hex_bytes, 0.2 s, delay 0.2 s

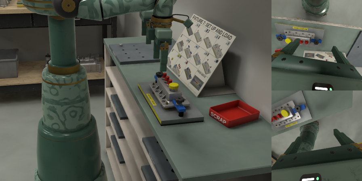R 91 423 1152, 0 100 0, 13 0 -99, 110. L 55 438 1482, 0 100 0, -13 0 99, 110. Base. Camera 691, 1 42 91, 100 -3 0

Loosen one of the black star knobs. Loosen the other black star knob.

8527B485C8027FF7940007C48118527FE800ACC000800800800
